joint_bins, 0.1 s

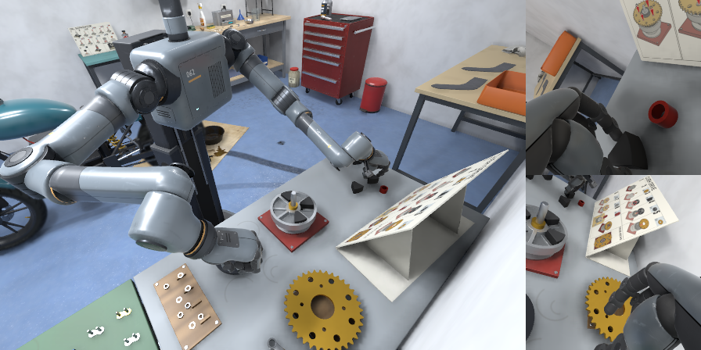R joints -8 78 10 110 96 -62 -28, 500 -420 190, 0 0 -100, 77 64 1, 20, tips 17 21 124, 26 72 125, 6 44 75, -13 40 66. L joints 48 11 -44 49 -3 -87 79, 693 180 33, -11 24 -96, -73 -68 -8, 17, tips 17 -23 124, 26 -70 125, 6 -44 75, -13 -40 66. Torso joints 733. Base. Camera 688 -622 668, -39 65 -66, 88 47 -6

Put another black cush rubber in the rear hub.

128 128 128 128 128 128 128 54 128 128 128 128 128 128 128 128 128 128 128 128 128 128 128 128 128 128 128 39 128 129 128 128 128 128 128 128 128 128 128 128 128 128 128 128
